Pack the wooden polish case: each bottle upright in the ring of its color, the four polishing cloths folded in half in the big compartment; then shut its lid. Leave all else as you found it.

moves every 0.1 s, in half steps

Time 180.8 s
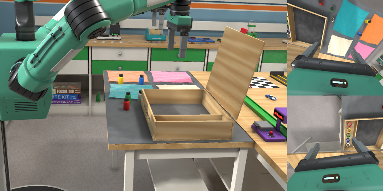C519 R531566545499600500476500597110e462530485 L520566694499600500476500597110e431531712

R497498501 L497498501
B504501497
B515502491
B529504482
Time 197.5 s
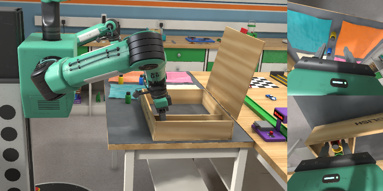C519 R528649581521598502489500599042e502553498 L469627757521598502489500599061e373612759

R497434498
R496420502e475464491
R491416511500498500503e477460499
R482432536500492500500e492466521
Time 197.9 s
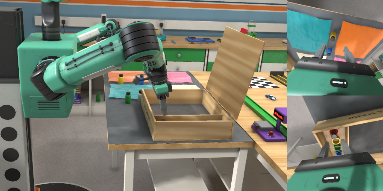C519 R527634582521598502489500599045e497546496 L469627757521598502489500599061e373612759

R472458560500486500500e509474546
R463480581499482502500e523478569
R457490591500478500504e527482581
R454496596502478501500e527486588
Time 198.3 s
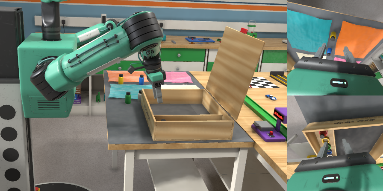C519 R520628598520598504477501597049e500541509 L469627757521598502489500599061e373612759

R454496596502478501503e523490590
R454496596502478501500e521494591
R454496596500478500500e518498592
R454496596500478500500e514500594
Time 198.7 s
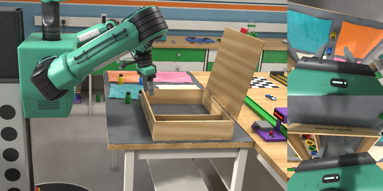C519 R511627619519598508462500592052e505539528 L469627757521598502489500599061e373612759

R454496596502478501505e510502594
R452496595502478501500e506504591
R453496593503478499500e503508592
R455496594503478499500e499510592
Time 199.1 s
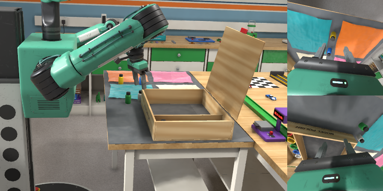C519 R502627639517598511447500585057e506540548 L469627757521598502489500599061e373612759

R456498595502480501503e495514594
R457510594500484500500
R461522589500490500500
R466528576
